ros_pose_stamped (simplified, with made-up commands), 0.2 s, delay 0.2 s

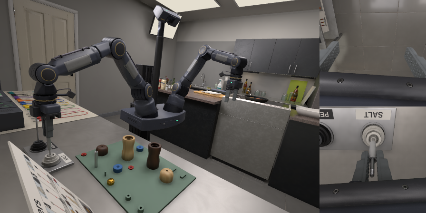R 172 -729 1000, 0 0 -100, 98 21 0, 12. L 483 167 1139, 0 0 -100, 0 100 0, 110. Base. Camera 837 -842 1291, -67 70 -25, 70 70 11
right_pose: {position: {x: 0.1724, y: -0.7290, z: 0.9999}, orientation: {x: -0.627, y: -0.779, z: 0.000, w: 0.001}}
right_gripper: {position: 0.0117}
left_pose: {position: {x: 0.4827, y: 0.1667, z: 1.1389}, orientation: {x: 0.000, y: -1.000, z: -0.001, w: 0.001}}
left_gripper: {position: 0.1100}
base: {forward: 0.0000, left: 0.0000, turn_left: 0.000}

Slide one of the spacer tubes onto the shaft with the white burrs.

right_pose: {position: {x: 0.1723, y: -0.7271, z: 0.9785}, orientation: {x: -0.626, y: -0.779, z: 0.001, w: 0.000}}
right_gripper: {position: 0.0073}
left_pose: {position: {x: 0.4828, y: 0.1670, z: 1.1388}, orientation: {x: 0.000, y: -1.000, z: 0.000, w: 0.001}}
base: {forward: 0.0000, left: -0.0001, turn_left: 0.000}
